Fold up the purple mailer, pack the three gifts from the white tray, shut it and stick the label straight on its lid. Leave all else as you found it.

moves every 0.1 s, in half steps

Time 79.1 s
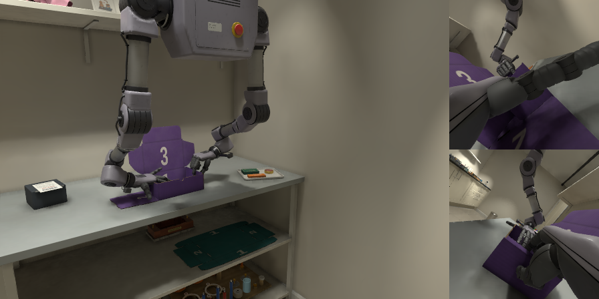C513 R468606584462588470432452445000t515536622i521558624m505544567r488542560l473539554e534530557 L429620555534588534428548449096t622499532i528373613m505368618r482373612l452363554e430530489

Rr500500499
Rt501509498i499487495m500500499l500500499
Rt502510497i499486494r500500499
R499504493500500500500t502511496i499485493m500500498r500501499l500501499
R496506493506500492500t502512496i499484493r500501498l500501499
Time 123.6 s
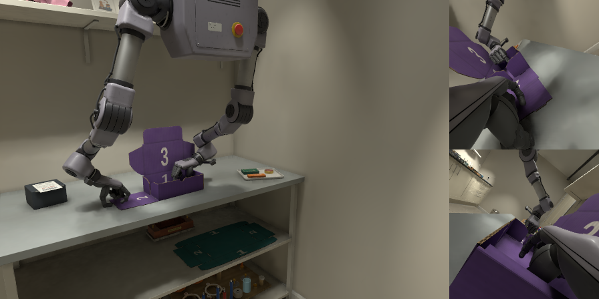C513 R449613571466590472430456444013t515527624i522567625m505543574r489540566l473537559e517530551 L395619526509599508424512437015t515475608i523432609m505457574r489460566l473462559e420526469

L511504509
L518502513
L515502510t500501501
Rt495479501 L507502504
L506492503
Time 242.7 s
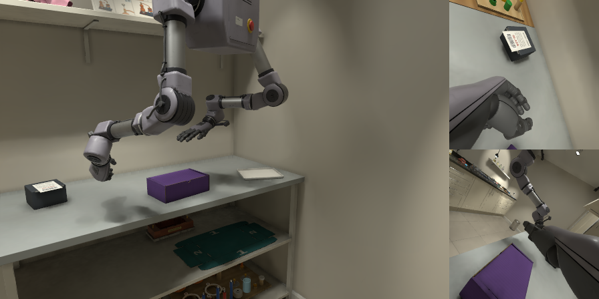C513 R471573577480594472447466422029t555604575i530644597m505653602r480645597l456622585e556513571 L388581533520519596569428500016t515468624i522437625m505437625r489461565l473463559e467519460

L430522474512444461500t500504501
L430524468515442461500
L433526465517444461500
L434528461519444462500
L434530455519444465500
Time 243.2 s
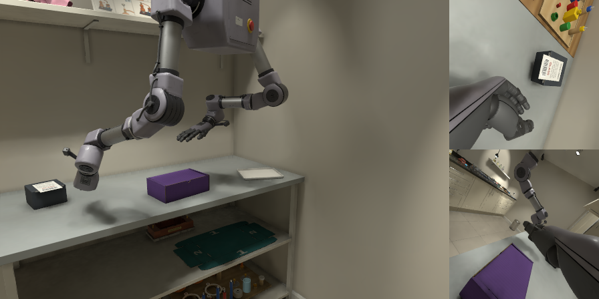C513 R471573577480594472447466422029t555604575i530644597m505653602r480645597l456622585e556513571 L367587524473504596534407514020t515471624i522435625m505436625r489461566l473463559e459519462

L436532451522442465500
L437536447523442466500
L441538446524442468500
L447536448524446471500
L468522467514466483500
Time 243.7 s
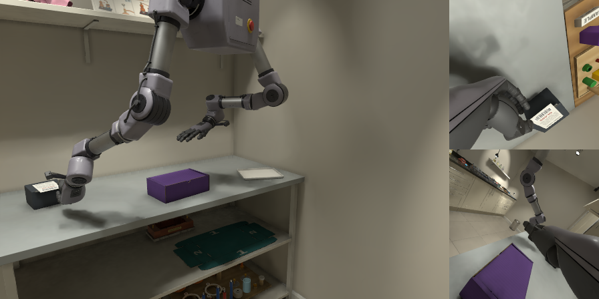C513 R471573577480594472447466422029t555604575i530644597m505653602r480645597l456622585e556513571 L350596509430500571501400500020t515471624i522435625m505436625r489461566l473463559e448519465

hold
hold
L501500501500500500500
hold
L500500500
L494502503
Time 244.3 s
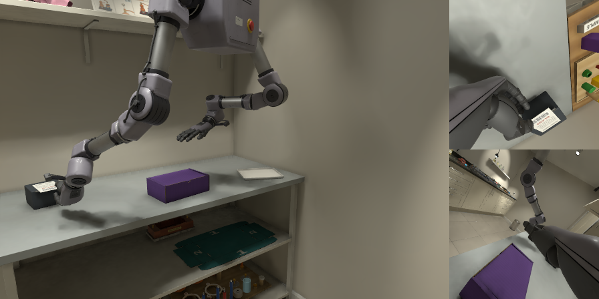C513 R471573577480594472447466422029t555604575i530644597m505653602r480645597l456622585e556513571 L349597508428500569500400500020t515471624i522435625m505436625r489461566l473463559e448519466

L471512519
L450518538
L449514542
L461508535
L474506525
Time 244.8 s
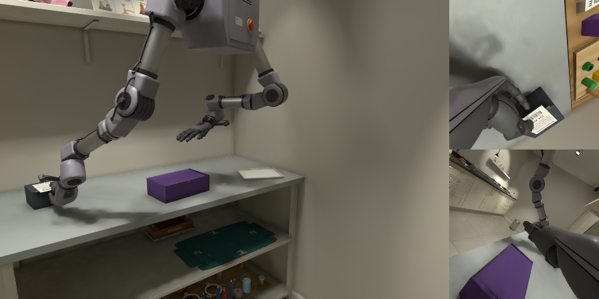C513 R471573577480594472447466422029t555604575i530644597m505653602r480645597l456622585e556513571 L339600516428499569501400500020t515471624i522435625m505436625r489461566l473463559e434517476

L479504521
L486500511
L494500503
hold
hold
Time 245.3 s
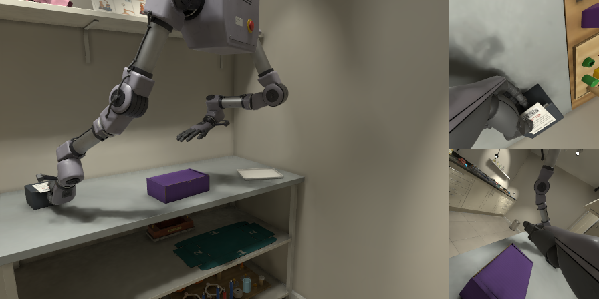C513 R471573577480594472447466422029t555604575i530644597m505653602r480645597l456622585e556513571 L336600519428500569500400500020t515471624i522435625m505436625r489461566l473463559e429515480

hold
L500500500
L501500499t500496500i500504500m500503500
L503500497t500494500i499505500m500505500
L503500497i499506500m500505500
Lt500495500i499506500m500505500
L501500499t500496500i499506500m500505500
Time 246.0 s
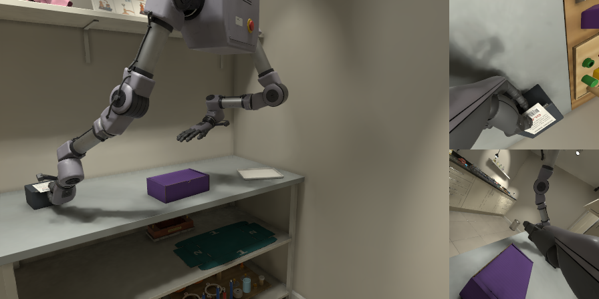C513 R471573577480594472447466422029t555604575i530644597m505653602r480645597l456622585e556513571 L336600519428500569500400500007t515464624i521442626m505442625r489461566l473463559e429516479

Lt500496500i499506500m500505500
Lt500495500i499505500m500505500
Lt500495500m500504500
Lt500498499i500503499m500501499
L500496500501502501500t501494497i500505498m500502498r500499499l500500499
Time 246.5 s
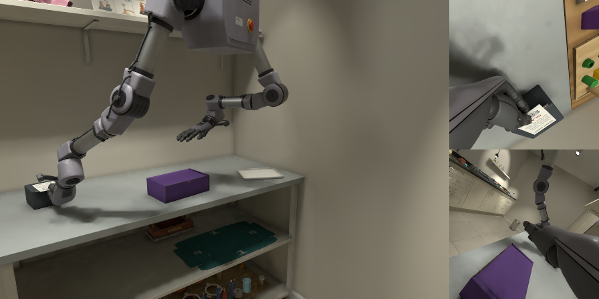C513 R471573577480594472447466422029t555604575i530644597m505653602r480645597l456622585e556513571 L337600518428500569500400500000t515461625i521448626m505447626r489461566l473463559e430516479

L503490497504502504500t501490496i499507497m500504497r500500497l500500497
L507482493506500506500t501489496r500500497
L511470489506500506500m500504498r500500497l500500497
L513450487504500504500r500500497l500500498
L516422485503500503500r500500497l500500498
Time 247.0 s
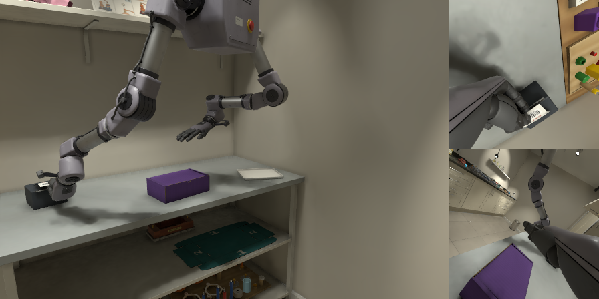C513 R471573577480594472447466422029t555604575i530644597m505653602r480645597l456622585e556513572 L339593516429494570504400496000t515460624i521449625m505448624r489460561l473462556e438518472

L516426487r500500497l500500498
L509460494r500499497l500499498
hold
L499498501r500499498l500499498
hold
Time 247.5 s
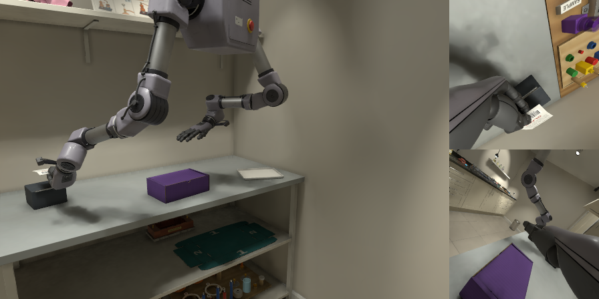C513 R471573577480594472447466422029t555604575i530644597m505653602r480645597l456622585e556513571 L340583515429493570505400495000t515460624i521449625m505448624r488459557l473461553e447519467

B496500497
Lr500498499l500499499 B485501487
B470503474
B456504463
B447504456
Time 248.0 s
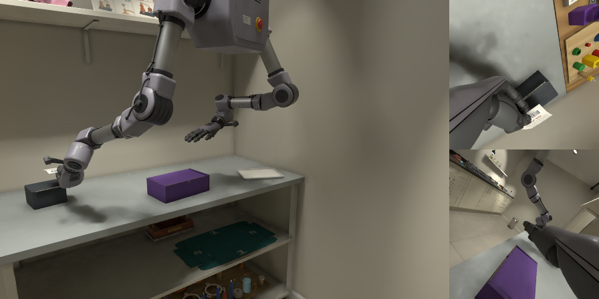C513 R484573573479594473442466426029t555604575i530644597m505653602r480645597l456622585e568513561 L349583519434493574505400495000t515460624i521449625m505448624r488457556l472460551e452519464

B444505453
B448505457
B455504462
B469503473
B486501487
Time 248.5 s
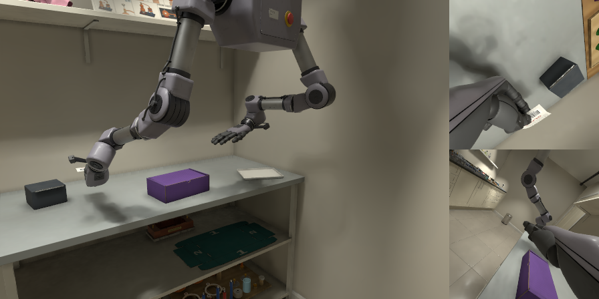C513 R512574558475594476431466436029t555604575i530644597m505653602r480645597l456622585e593513535 L371583526445494584503400495000t515460624i521449625m505448624r488457556l472460551e464519456

hold
hold
hold
hold
hold
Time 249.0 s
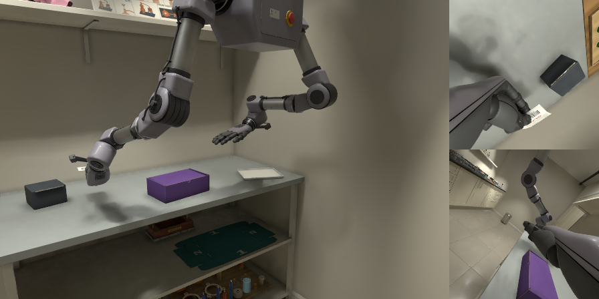C513 R512573559475594477431466436029t555604575i530644597m505653602r480645597l456622585e593513534 L371583527446493584504400494000t515460624i521449625m505448624r488457556l472460551e464519456

L534496509497524500500
L566492516497548500500
L580492519497560500500
R496502504 L580490522494562500500
R476514529 L579488524494562500500
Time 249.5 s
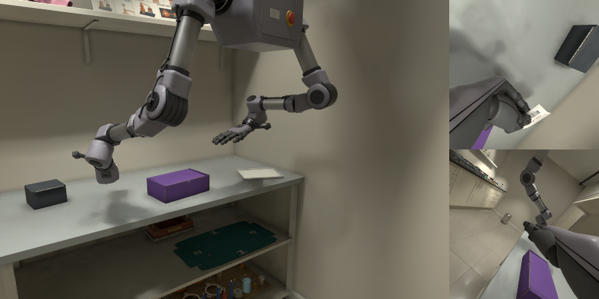C513 R512574559475594477431466436029t555604575i530644597m505653602r480645597l456622585e593513535 L388581531482497598502400497000t515460624i521449625m505448624r488457556l472460551e463518451

R455526555 L580490525497562500500
R444530569501500499500 L577490528497562500500
R447532566 L577490528494560500500
R447534566 L582492526494560500500
R445532567501498499500 L582490529496560501500
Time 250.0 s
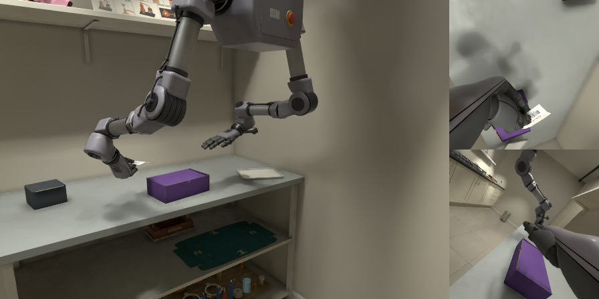C513 R499582575475594477431466436029t555604575i530644597m505653602r480645597l456622585e578520550 L411579538536501593501400501000t515460624i521449625m505448624r488457556l472460551e461518456

R444530569 L584492535494560500500
R446532562 L586494542491556503500
R450538546 L583500548486542508500
R453546526503500500500 L580506553484528513500t502489496m500503499l500499500
R463548502 L569512556481514515500
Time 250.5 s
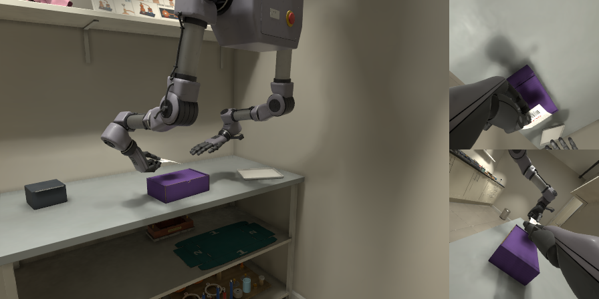C513 R484592589476594477432467435029t555604575i530643597m505653602r480645597l456622585e558522564 L435579548570512570508401509000t515459624i521449625m505448625r488457556l472460551e470522473

R472544486 L556512552483506517500
R486528486 L534506532489502511500
L514502511
hold
hold
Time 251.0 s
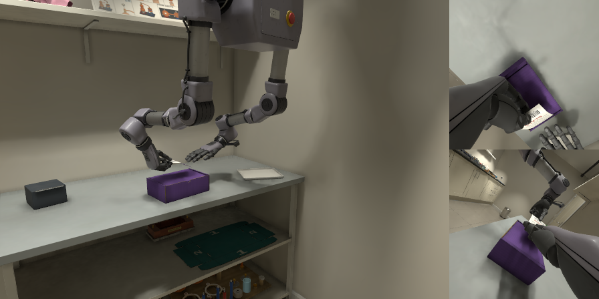C513 R480598587476595478432467435029t555604575i530643597m505653602r480645597l456622585e553522564 L443581555571524567517403518000t515459624i521449625m505448625r488457556l472459551e480522482

R496508493 L501512501491502508500
R489516486500502500500 L503522503481502515500
R486518483 L503520503484502513500
R487518484500502500500 L501516501491502508500
R487526484 L500516500494500506500
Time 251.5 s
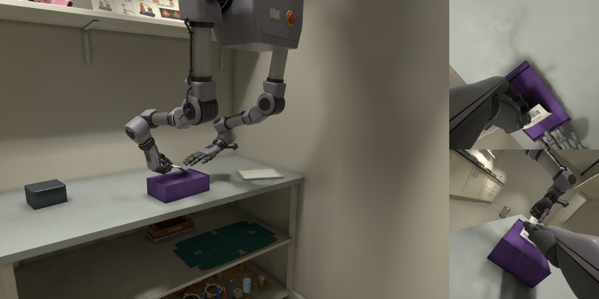C513 R478602584476595478431467436029t555604575i530643597m505653602r480645597l456622585e550522563 L443586555569537562525407527000t515459624i521449625m505448625r488457556l472459551e483521487

R489532489 L501514501
R490530493 L499508501499500501500
R492528494
R497524497 L500500500
R500522500
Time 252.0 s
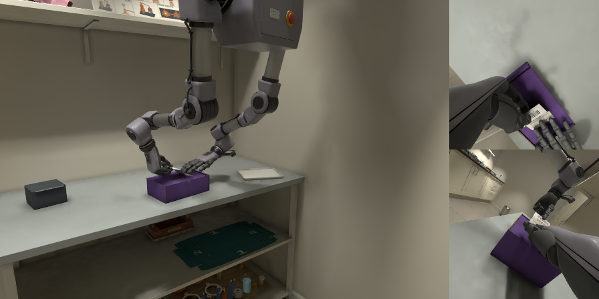C513 R475610582476595478431467436029t555604575i530643597m505653602r480645597l456622585e543521566 L443588556568539562527408529000t515459624i521449625m505447625r488457556l472459551e483521488

R500522500
R499522499
Rr500499501
R501508499m500498503
Ri500498502r500497503
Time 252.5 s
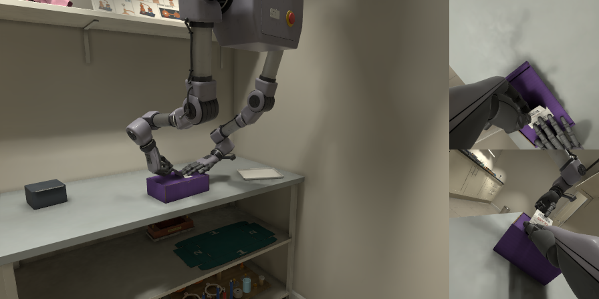C513 R475613582474594477431466436032t555604575i531645595m505656598r480647595l456622585e540519570 L443588556568539562527408529000t515459624i521448626m505447625r488457556l472459551e483521488

Rm500497505
Rm500495506r500496504 Lt502493497i500505498
Ri500497503m500496505 Lt501497499i500502499m500501499
Lt499500500i500499500m500499500
Rm500496505 Lt500501500
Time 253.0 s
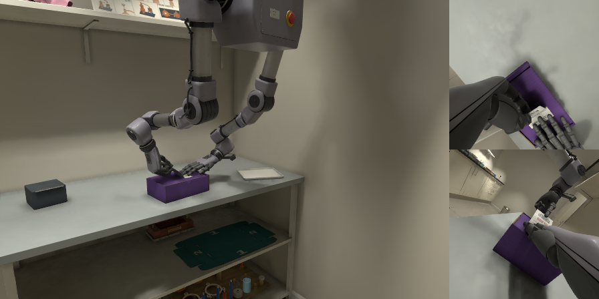C513 R475613582474594477431465436031t555604575i530644595m505656599r480646595l456622585e540519570 L443588556568539562527408529000t515461624i521448625m505446625r488457556l472459551e483521488

Ri500497503m500495505r500497504 Li500499500m500499500
Rr500496505 Lt500501500i500499500m500499500
Ri500497504m500494506 Lt500503500i500496500m500497500
Ri500498503m500494507r501495506 Lt500506500i501489500m500493500r500501503l500501502
Ri500497504 Lt500506500i501488499m500491500r500501505l501502505
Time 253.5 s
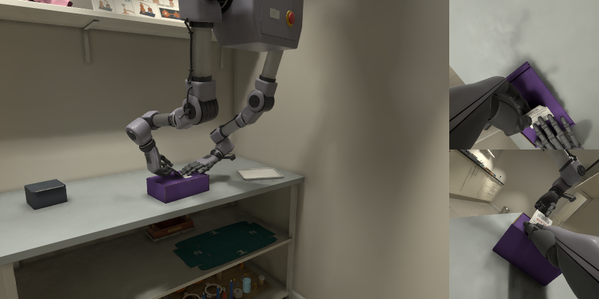C513 R475613581474594477431465436031t555604575i530644596m505655600r480646596l456622585e540519570 L443588555568539562527408529007t515464624i521443625m505442625r488457556l472460552e483521488

Rm500494507 Li501489499m500493500r500501505l501502506
Rm500493508r501495506 Li500497500m500495500r500501505l500502505
Ri500497504 Li500502501m500498500r500501505l500501503
Rm500493508 Li500504501r500501504l500500502
Ri500497503 Lm500501500
